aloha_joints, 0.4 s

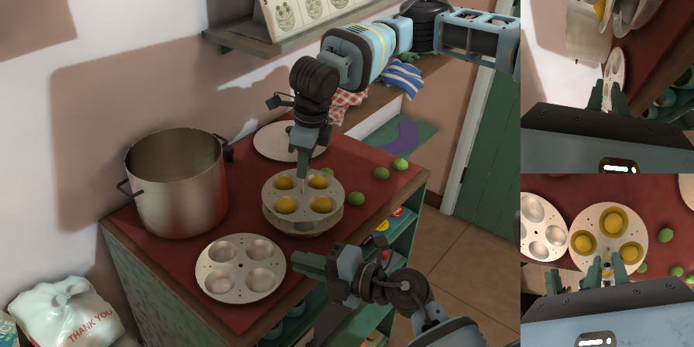R joints 102 49 -92 109 80 -83 63, 474 -229 145, 8 0 -100, -4 -100 0, 19. L joints 17 3 -52 104 -61 -44 -29, 436 -47 62, 95 -23 -19, -18 5 -98, 16. Torso joints 468. Base. Camera 304 495 699, 28 -75 -60, -95 -32 -4
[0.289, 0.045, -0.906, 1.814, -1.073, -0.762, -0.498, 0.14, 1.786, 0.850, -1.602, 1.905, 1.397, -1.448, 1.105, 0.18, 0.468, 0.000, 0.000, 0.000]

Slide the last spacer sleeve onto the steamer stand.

[0.289, 0.045, -0.906, 1.814, -1.073, -0.762, -0.498, 0.14, 1.780, 0.848, -1.604, 1.902, 1.391, -1.443, 1.105, 0.00, 0.468, 0.000, 0.000, 0.000]
